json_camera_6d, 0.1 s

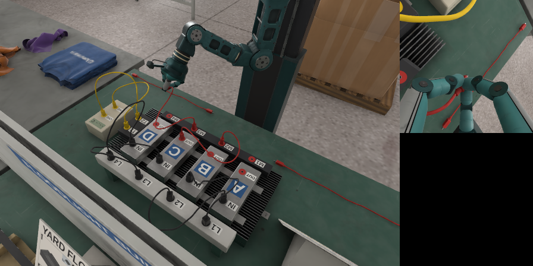R -129 -190 988, -36 36 86, 34 -81 48, 2, tips 0 -12 150, 1 0 149, -12 7 150. Base. Camera 769, 3 -67 -74
{"arm": {"position": [-0.129, -0.190, 0.988], "rotation": [-0.866, -0.469, -0.172, 0.341, -0.807, 0.482], "gripper": 0.002, "thumb": [0.000, -0.012, 0.150], "index": [0.001, 0.000, 0.149], "middle": [-0.012, 0.007, 0.150]}, "base": [0.000, 0.000, 0.000]}

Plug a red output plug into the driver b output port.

{"arm": {"position": [-0.123, -0.166, 0.925], "rotation": [-0.932, -0.336, -0.136, 0.209, -0.804, 0.557], "gripper": 0.025, "thumb": [-0.001, 0.014, 0.133], "index": [-0.022, -0.012, 0.130], "middle": [0.020, -0.014, 0.120]}, "base": [0.000, 0.000, 0.000]}
